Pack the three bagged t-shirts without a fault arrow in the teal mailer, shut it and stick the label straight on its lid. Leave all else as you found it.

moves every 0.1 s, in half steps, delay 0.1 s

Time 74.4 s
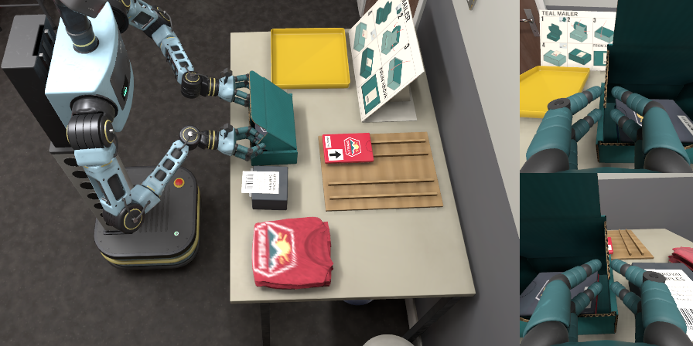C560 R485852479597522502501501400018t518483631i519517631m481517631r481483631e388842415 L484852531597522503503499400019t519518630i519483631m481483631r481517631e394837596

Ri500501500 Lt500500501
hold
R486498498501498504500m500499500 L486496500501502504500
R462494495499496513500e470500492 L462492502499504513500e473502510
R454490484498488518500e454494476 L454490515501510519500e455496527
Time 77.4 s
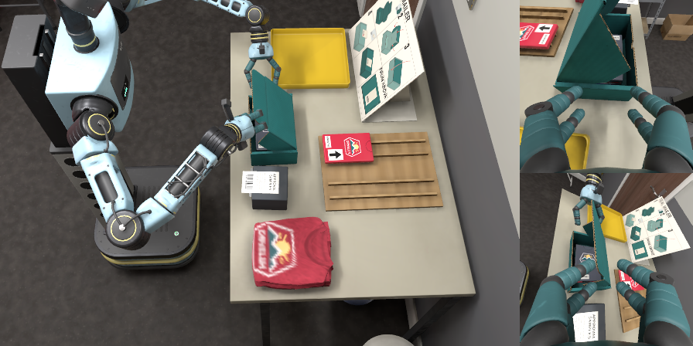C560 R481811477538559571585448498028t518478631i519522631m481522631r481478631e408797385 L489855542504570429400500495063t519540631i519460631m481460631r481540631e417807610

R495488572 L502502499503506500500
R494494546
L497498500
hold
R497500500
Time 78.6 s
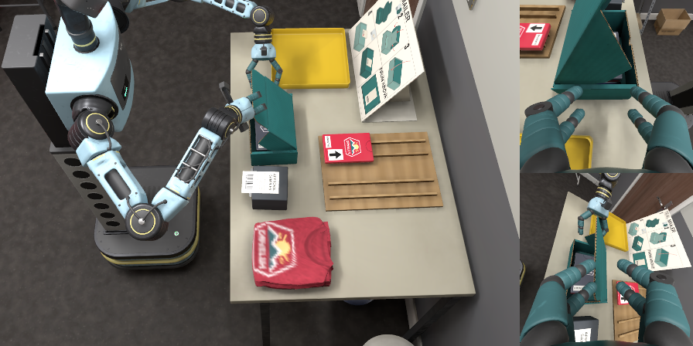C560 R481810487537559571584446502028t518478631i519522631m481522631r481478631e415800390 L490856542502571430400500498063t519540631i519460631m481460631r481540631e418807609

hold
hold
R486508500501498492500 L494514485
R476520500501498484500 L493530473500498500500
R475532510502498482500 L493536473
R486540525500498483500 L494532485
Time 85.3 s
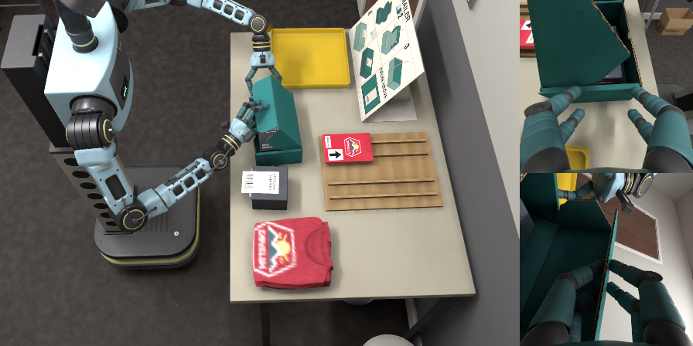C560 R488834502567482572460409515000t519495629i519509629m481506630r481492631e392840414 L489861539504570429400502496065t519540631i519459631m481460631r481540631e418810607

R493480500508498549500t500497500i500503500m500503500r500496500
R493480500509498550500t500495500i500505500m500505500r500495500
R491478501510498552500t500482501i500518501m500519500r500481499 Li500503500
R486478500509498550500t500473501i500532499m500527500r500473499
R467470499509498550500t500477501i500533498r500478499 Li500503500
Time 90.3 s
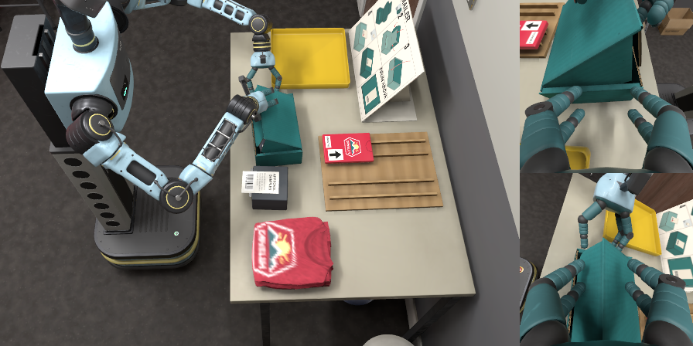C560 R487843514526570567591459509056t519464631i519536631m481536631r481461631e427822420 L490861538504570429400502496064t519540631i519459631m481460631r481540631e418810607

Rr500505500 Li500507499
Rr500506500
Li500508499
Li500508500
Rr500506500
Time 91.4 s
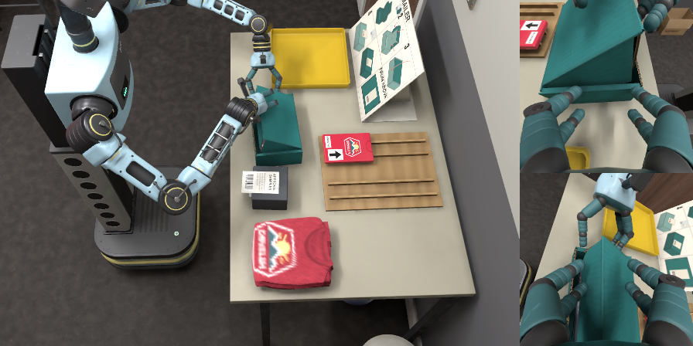C560 R487845514530568567588453509056t519464631i519536631m481536631r481466631e424824418 L490861538504570429400502496064t519540631i519459631m481460631r481540631e418810607

R497530500499500506500r500503500
R503524500499500520500r500502500e514492512
R506518501499500526500r500501500
R503510500496500530500t500493500i500507500m500506500r500493500
R497506500497500534500m500507501r500493500
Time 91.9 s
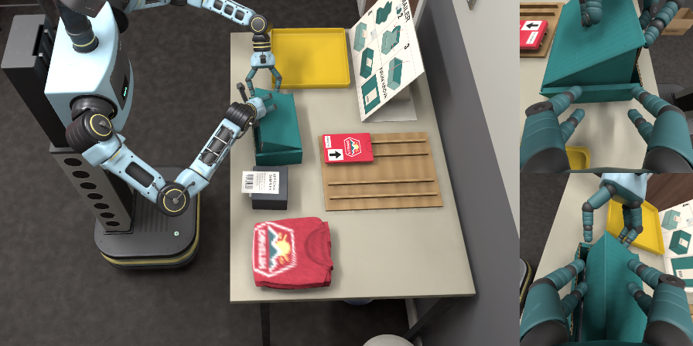C560 R487850514525570567591459509056t519464631i519536631m481539630r481464632e425824419 L490861538504570429400502496064t519540631i519460631m481460631r481540631e418810607

R490502500497500537500m500506501r500494500
R487502499498500536500m500503501 Li500509500
R482504498498500531500
R480510499497500524500m500498501r500500499
R482514498497500517500m500495501
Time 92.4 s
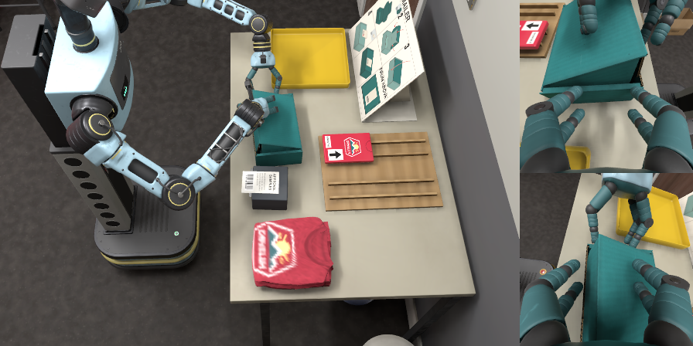C560 R484851514509575566598480509070t519457631i519543631m481550631r481456632e428822423 L490861538504570429400502496063t519540631i519460631m481460631r481540631e418810607

R483518500m500492501
R486522500m500490501
R487524499m500488500
R490524500m500487500 Li500506500
R494522499m500488500
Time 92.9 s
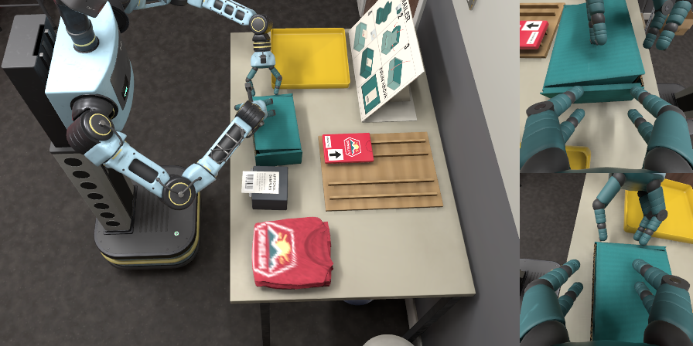C560 R482855514505576565598485509070t519457631i519543631m481548631r481457631e427823423 L490861538504570429400502496062t519540631i519461631m481460631r481540631e418809607

R494516499m500489500 Li500505500
hold
hold
R497504500
Li500505500
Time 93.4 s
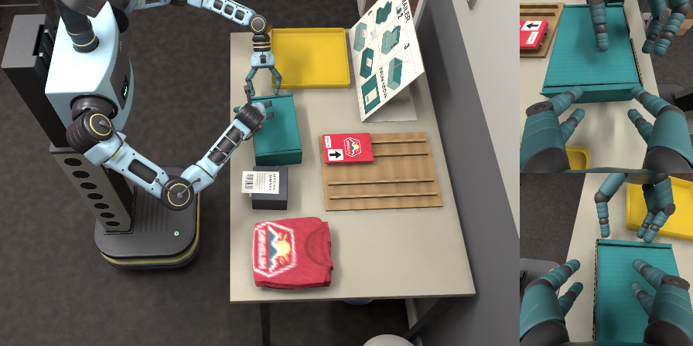C560 R481857514506576565598484510070t519457631i519543631m481543631r481457631e426824423 L490861538504570429400502496063t519540631i519461631m481460631r481540631e418810607

hold
R497502500m500492501 L497502502t500505500i500499500m500495500r500505500
R496488501 L496472512i500498500
R493468497 L500438524502498503500i500497500
R491442487497504495500 L518410536502488503500i500496500
R487424475491508484500m500502500 L537406542504478502500i500496500e507456517
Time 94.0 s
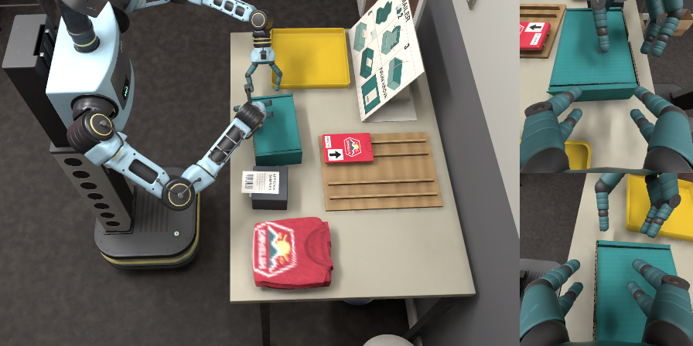C560 R481853513506576564598485509070t519457631i519543631m481536632r481457631e427823422 L490854542504571430400500494070t519545631i519458631m481456631r481545631e417806610

R486432463484512474500m500506499 L556412544507470503500e516454508
R488450455481514469500 L562420539507468503500i500498500
R490464451480516465500 L547444528506474501500
R491470450480516465500m500502500 L526470516
R490474448479518463500 L508488504
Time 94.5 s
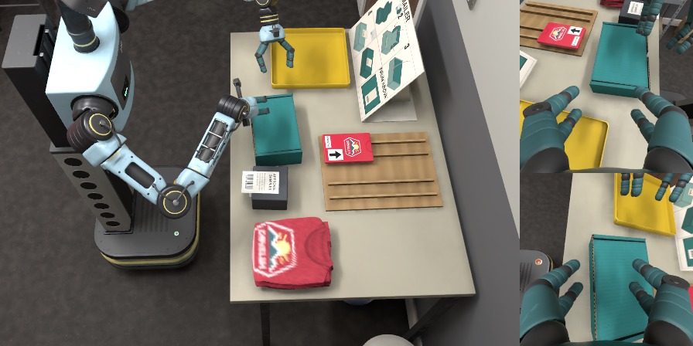C560 R480842504529580553593464502070t519457631i519543631m481542631r481457631e425819412 L501840549516574434403499476073t519545631i519455631m481455631r481545631e420799611

R490474451479518463500m500501500
R490476455482516468500
R493480463484512474500
R495488476490508483500
hold
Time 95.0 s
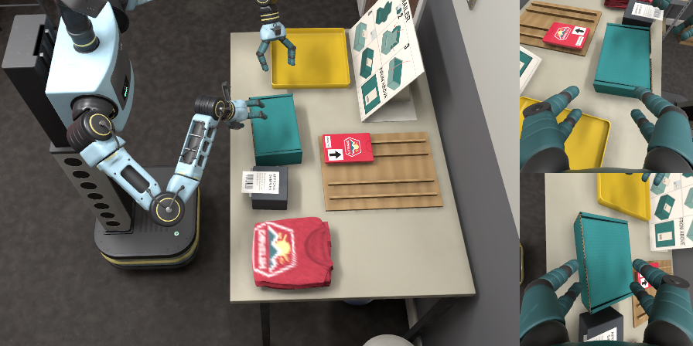C560 R479838495551577539584445499070t519457631i519543631m481543631r481457631e422817406 L501839549516574435403500475073t519545631i519455631m481455631r481545631e420799611

L497500500
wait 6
L498498497
hold
hold
hold
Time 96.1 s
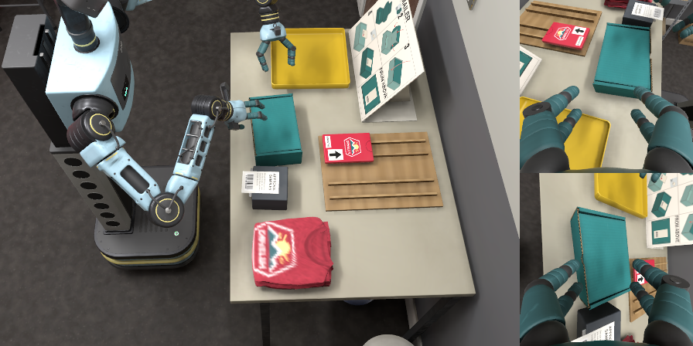C560 R479838495552576538583444499070t519457631i519543631m481543631r481457631e422817406 L501839549516574435403500475073t519545631i519455631m481455631r481545631e420799611

B499500499
B493493492
B483482482
B474473473
B471470469
B475473473
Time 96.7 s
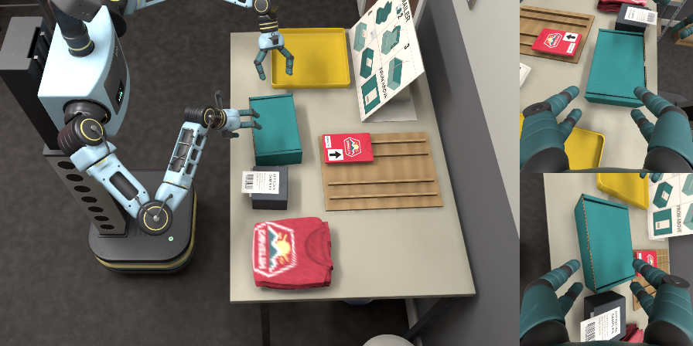C560 R471838480554576535583444494070t519457631i519543631m481543631r481457631e405817392 L496840532512574434402499481073t519545631i519455631m481455631r481545631e418799597

B485483484
hold
hold
hold
hold
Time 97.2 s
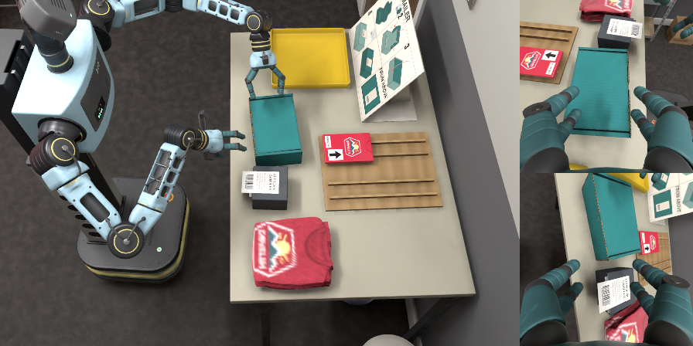C560 R465838470555577533583444491070t519457631i519543631m481543631r481457631e399817387 L492840522510574433401499485073t519545631i519455631m481455631r481545631e417799590

hold
hold
hold
hold
hold
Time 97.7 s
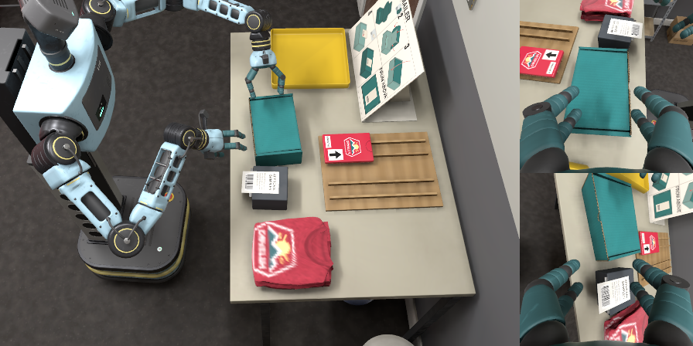C560 R464838469556576533582444490070t519457631i519543631m481543631r481457631e398817387 L492839521510574433401500485073t519545631i519455631m481455631r481545631e417799590

hold
hold
hold
hold
R517502490495504493500t500512500i500488500m500488500r500513500 L523512511503488500500t500489500i500512500m500512500r500488500
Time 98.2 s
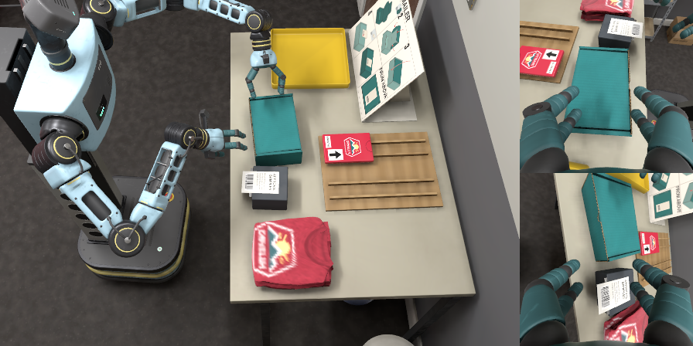C560 R464838469556576533582444490070t519457631i519543631m481543631r481457631e399817387 L492839521510574433401500485073t519545631i519455631m481455631r481545631e417799590

R539504479490508485500 L545526522506476501500t500488500
R556508468483512476500t500512500i500488500m500488500r500512500 L564538531507468500500t500489500i500512500m500512500r500488500
R559514458479514471500t500512500i500488500m500488500r500512500 L566540531507466500500t500488500i500512500m500512500r500488500
R531522451476518466500t500511500i500488500m500488500r500511500 L549530524504474499500t500488500i500512500m500512500r500488500
R497530448475518464500t500508498i500487497m500487497r500513497 Lt500488500i500512500m500512500r500488500
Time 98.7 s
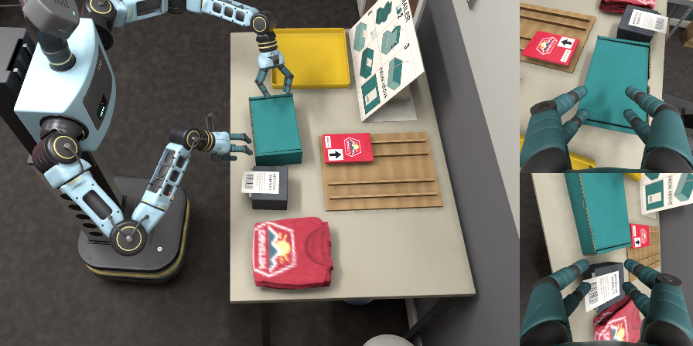C560 R473840464567571522574433491039t519473631i519528631m481528631r481472631e398818387 L502846526520576438405499469043t519529631i519470631m481470631r481530631e420800587

R457536447475520464500t500503500i500496500m500496500r500504500 Lt500487500i500513500m500513500r500487500
R431540448475518464500t500508498i500488497m500488497r500511497 L498498501t500497499i500504499m500504499r500496499
R423538454477516467500t500517494i500475490m500475490r500524490 Lt500492497i500512496m500512496r500488496
R432532463481514474500t500504499i500493498m500493498r500507498e452514480 Lt500497499i500503499m500503499r500497499
R454520476488510484500t500493503i500509503m500509503r500492503 Lt500491498i500512497m500511497r500489497
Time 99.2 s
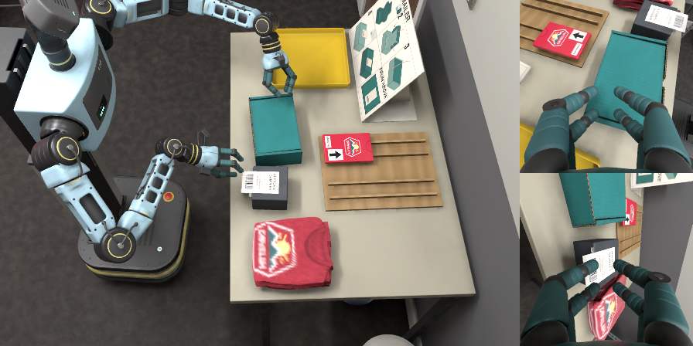C560 R465847453584555501555416496002t519489627i519507626m481507626r481492626e387822382 L504847527523576440406500465015t519515630i519485630m481485630r481516630e420801586

R475510489 Lt500489496i500516493m500516493r500484493
Rt500493502 Lt500501501i500500501m500500501r500500501
Lt500497500i500505499m500505499r500495499
Lt500506503i500492504m500493504r500507504
hold
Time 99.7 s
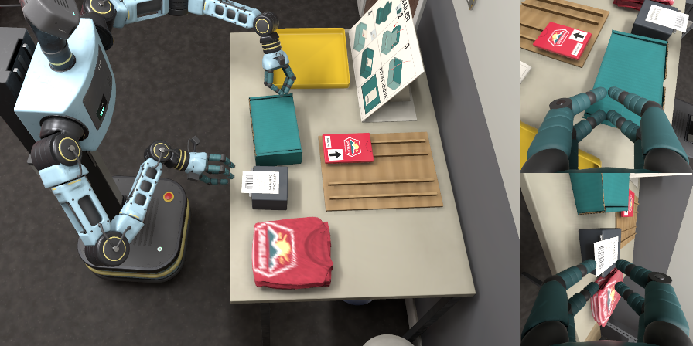C560 R461849451586550497550413498026t519479631i519521631m481521631r481480631e385823381 L504847527523576440407500464000t519509629i519493628m481492628r481508628e420801586

R502508499499500498500
R509522499499500496500
R518540497498502494500
R526554499500502493500
R535554497499502491500 Lm500499500
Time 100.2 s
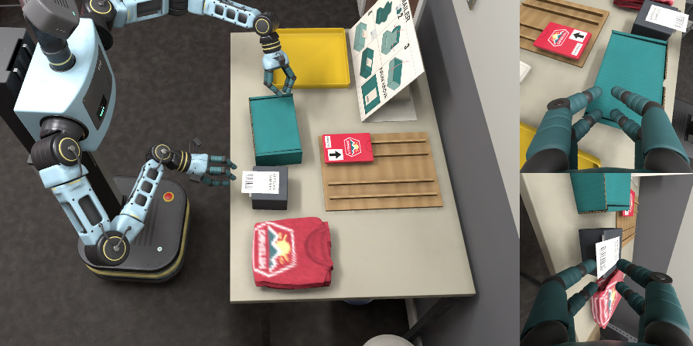C560 R463853451588548496548412498026t519479631i519521631m481521631r481480631e385824383 L504847527523576440407500464011t519514631i519487631m481487631r481513631e420801586

R542540497500500493500
R544522496500500493500
R539510497
R529502496
R516500498
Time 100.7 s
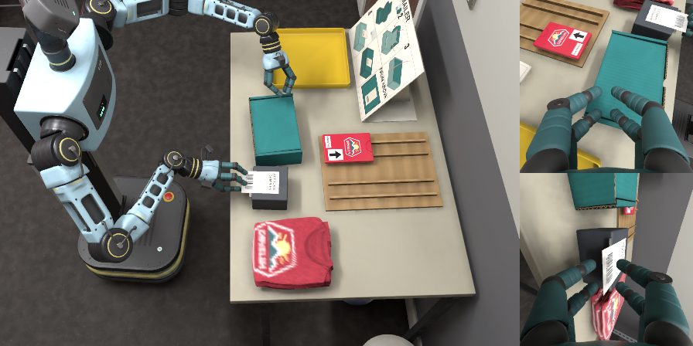C560 R471860450590544495544410498026t519479631i519521631m481521631r481480631e387826386 L504847527523576440407500464011t519514631i519486631m481486631r481513631e420801586

Re509494499
hold
Rt500504500i500495500m500495500r500505500
hold
Rt500504500i500495500m500495500
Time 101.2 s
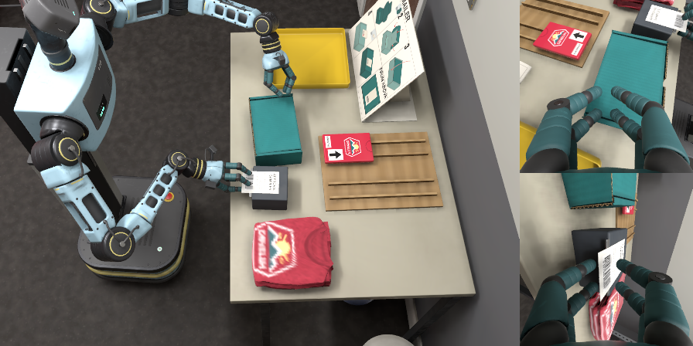C560 R473860450590544495544410498023t519480631i519519631m481519631r481481631e388826386 L504847527523576440407500464011t519514631i519486631m481486631r481513631e420801586

Rt500504500i500495500m500495500r500505500
Rt500504500i500495500m500495500r500505500
Rt500504500i500495500m500495500
Rt500504500i500495500m500495500r500505500
Rt500504500i500495500m500495500r500505500
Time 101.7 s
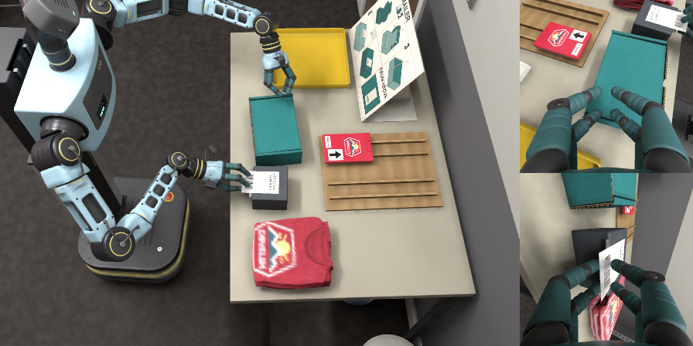C560 R473860450590544495544410498009t519486631i519512631m481512631r481488631e388826386 L504847527523576440407500464011t519514631i519486631m481486631r481513631e420801586

Rt500504500i500495500m500495500
Rt500505500i500495500m500495500r500505500
Rt500505500i500495500m500495500r500505500
Rt500505500i500499500m500499500r500504500
Rt500505497i500490495m500490495r500509495
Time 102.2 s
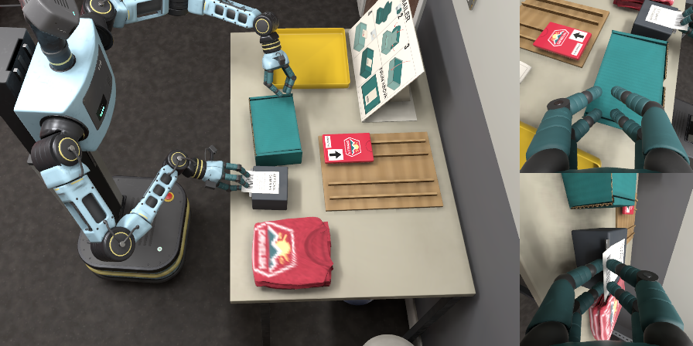C560 R473859450590544495544410498000t519492631i519507632m481508632r481492632e388826386 L504847527523576440407500464011t519514631i519486631m481486631r481513631e420801586

Rt500516491i500473483m500473483r500526484
Rt500524483i500460468m500460468r500538469
Rt500526481i500459463m500459463r500541464
Ri500460465m500460465r500540465
Rt500525482r500539466
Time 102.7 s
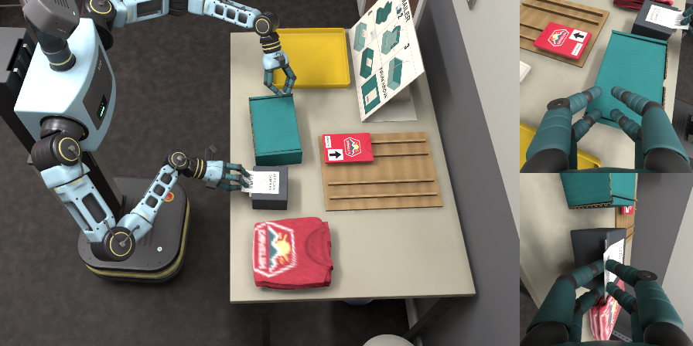C560 R473859450590544495543410498000t519495629i519505630m481505630r481495630e388826386 L504847527523576440407500464011t519514631i519486631m481486631r481513631e420801586

R497500500
R499492498501500504500
R502480499500500507500
R506462498501500512500
R507444500502500513500
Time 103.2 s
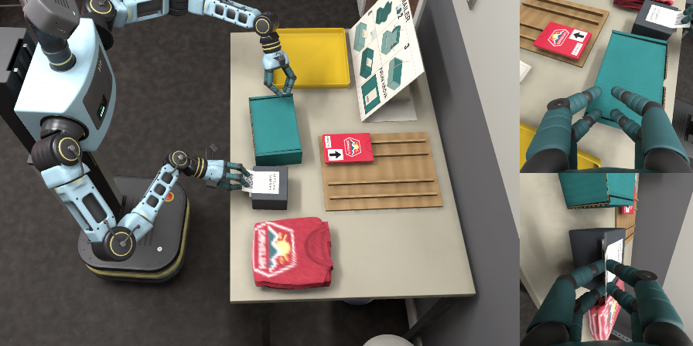C560 R474857450588546495546411498000t519495629i519505630m481505630r481495630e389825386 L504847527523576440407500464011t519514631i519486631m481486631r481513631e420801586

R506430498501498512500
R503420500501498509500
R492414506500500500500e524476495
R487416519499500496500
R501438553500496493500
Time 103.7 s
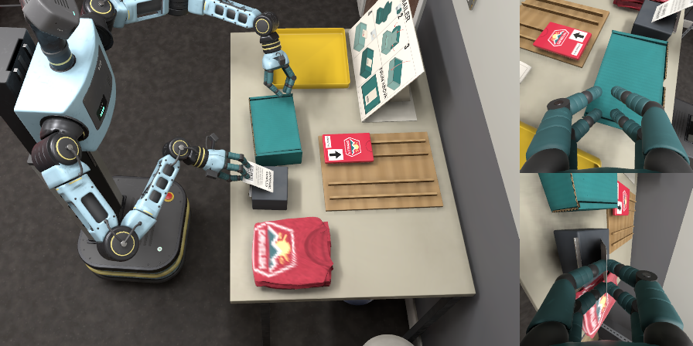C560 R474841451586550496550414498000t519496629i519505630m481505630r481495630e393820385 L504847527523576440407500465011t519514631i519486631m481486631r481513631e420801586

R523468591500492493500
R543490619499490496500t500524484r500538466
R551500633500490497500e569516611
R551502638499488498500e564506614
R550502636500488497500e558498616
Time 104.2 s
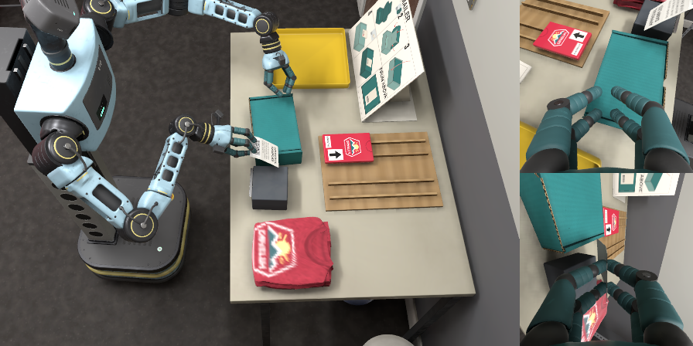C560 R482838474588548501548412501000t519496629i519505630m481505630r481495630e406823403 L504847527523576440407500464011t519514631i519486631m481486631r481513631e420800586

R550502636500488497500e551492616
R549502632502488499500
R545502618502488499500
R534500596502490499500
R521500561
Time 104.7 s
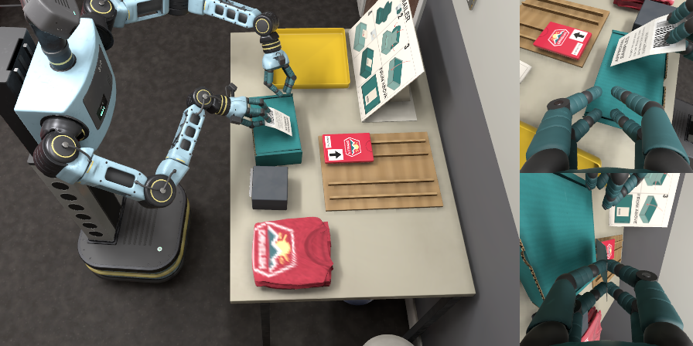C560 R492838500588547507547412504000t519496629i519505630m481505630r481495630e414821426 L504847527523576440407500464011t519514631i519486631m481486631r481513631e420801587

hold
hold
R498498501
hold
hold
